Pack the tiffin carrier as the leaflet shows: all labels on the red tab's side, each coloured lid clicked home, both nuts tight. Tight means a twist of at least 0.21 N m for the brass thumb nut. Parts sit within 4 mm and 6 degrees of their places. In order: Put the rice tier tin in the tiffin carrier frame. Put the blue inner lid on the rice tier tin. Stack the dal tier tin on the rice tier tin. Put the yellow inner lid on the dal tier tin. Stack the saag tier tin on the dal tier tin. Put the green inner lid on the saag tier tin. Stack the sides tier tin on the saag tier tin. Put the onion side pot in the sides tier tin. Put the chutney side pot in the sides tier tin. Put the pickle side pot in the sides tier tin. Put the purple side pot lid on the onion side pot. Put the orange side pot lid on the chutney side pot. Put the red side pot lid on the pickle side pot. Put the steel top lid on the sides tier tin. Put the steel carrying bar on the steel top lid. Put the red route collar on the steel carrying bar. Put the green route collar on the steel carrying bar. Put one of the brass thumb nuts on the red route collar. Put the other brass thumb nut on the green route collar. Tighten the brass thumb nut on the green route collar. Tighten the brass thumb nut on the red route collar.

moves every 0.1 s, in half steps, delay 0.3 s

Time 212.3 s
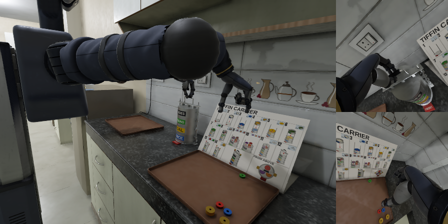C514 R561534397500600500600500500052t515499625i515588622m506544574r490540566l478539559e507494321 L533536502516598509420518443012t515467624i523440625m505440625r490457556l478458551e430510509

R476588451t501511490i500498499 L488444508498492501500m501493500r500503504l500501503
R476588451t499501500i500497499 L465454524497484503500r500500504l501502505e488472516
R476590453t499505500i501492497m500500498r500500498l500500499 L442470543495476504500r500500503l501500503e468482534
R477590455t500502498i500498500m500499500r500500501l500500501 L423484557495472504500i501500500r500500502l500500503e456494544
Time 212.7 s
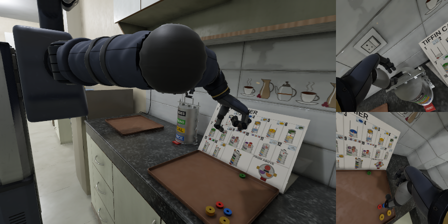C514 R556552387500600500600500501030t516514611i516574608m506544574r490540566l478539559e500499311 L533530503516598509421518442023t515473624i523434625m505435625r490458557l478459552e431507509

R475588455500502500500t501501497m500500501r500500501 L415492561495472504500r500500502l500500502e450502545
R477588455t501502498m500500501r500500501 L414498562497474503500r500500502
R479590456t500503499i500497499m500500499r500500499l501500499 L414502562497476505500r500500502
R483588463t500508498i501492497m500500497r500500497l501500497 L414506562495476505500r500500502l501500501
